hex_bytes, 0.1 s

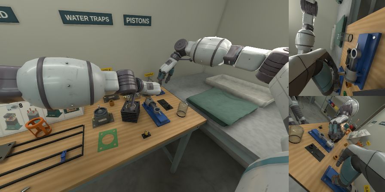R 142 310 661, -9 99 14, -84 0 -54, 20, tips 22 30 153, 23 86 155, 8 54 93. L 35 316 507, -4 68 73, -98 12 -16, 0, tips 24 -43 133, 27 -69 136, 9 -55 84. Base. Camera 416, 0 55 84, 100 0 0

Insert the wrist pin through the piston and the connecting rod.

800800800800800800D528008008008008008008008008008058027F88097CA7D6FFF800800800800800800800800800800800800
